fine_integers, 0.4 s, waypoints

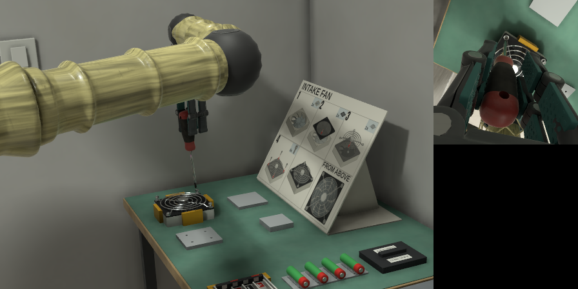R 802 227 209, 0 0 -100, -4 -100 0, 31. Base. Camera -109 -1119 631, 57 78 -28, 80 -60 -6
80239,22744,20872,-31386,589,-12,3078,0,0,0

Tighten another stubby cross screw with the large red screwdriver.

80243,22469,20508,-30601,6975,-36,0,-1,0,-2
